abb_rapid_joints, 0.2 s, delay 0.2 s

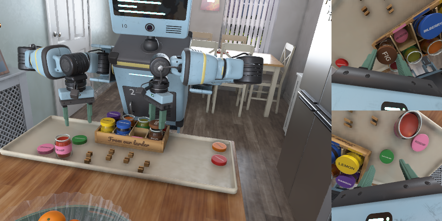R joints 130 40 -88 106 -80 97 -151, 487 -173 992, 0 0 -100, 62 -79 0, 68. L joints 140 32 -95 110 108 -90 33, 442 107 1008, 0 0 -100, -71 -71 0, 53. Torso joints 376. Base. Camera 1264 258 1409, -91 -14 -39, -18 98 7
T_ROB_R: MoveAbsJ [130.1,39.7,-87.8,105.7,-79.5,96.6,-151.4], vmax, fine, tool0;
T_ROB_R: g_MoveTo 67.9;
T_ROB_L: MoveAbsJ [139.8,31.6,-95.0,110.4,108.4,-89.7,32.9], vmax, fine, tool0;
T_ROB_L: g_MoveTo 52.8;
Set_torso [376.2];
Set_base [0.0,0.0,0.0];

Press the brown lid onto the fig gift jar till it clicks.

T_ROB_R: MoveAbsJ [126.2,40.6,-89.3,107.6,-83.5,93.1,-150.6], vmax, fine, tool0;
T_ROB_L: MoveAbsJ [137.4,31.7,-96.2,111.6,105.7,-87.8,33.6], vmax, fine, tool0;
T_ROB_L: g_MoveTo 42.5;
